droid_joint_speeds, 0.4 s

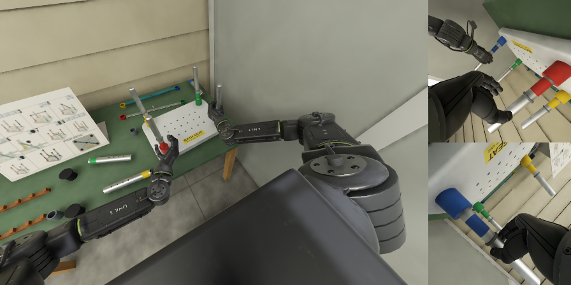R joints 43 56 -80 101 -44 -60 22, 588 -325 163, 70 -72 1, 72 69 -7, 18, tips 12 23 104, 13 54 105, 3 54 105, -11 53 102, -23 49 92. L joints 48 30 -97 110 -53 -59 12, 498 -17 175, 99 13 4, -13 99 2, 42, tips 13 -12 104, 18 -67 105, 4 -67 105, -10 -67 102, -23 -68 92. Torso joints 653. Base. Camera 116 -36 651, 49 -28 -82, -49 -87 0

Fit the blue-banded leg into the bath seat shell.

[-0.06, -0.07, -0.01, -0.14, -0.10, 0.02, 0.10, 0.96, 0.000, 0.000, 0.000, 0.000, 0.000, 0.000, 0.000, 0.000, 0.000, 0.000, 0.000, 0.000, 0.000, 0.000, 0.000, 0.00, 0.00, 0.00, -0.01, 0.00, 0.00, 0.00, 0.47, 0.000, 0.000, 0.000, 0.000, 0.000, 0.000, 0.000, 0.000, 0.000, 0.000, 0.000, 0.000, 0.000, 0.000, 0.000, 0.000, 0.000, 0.000, 0.000]
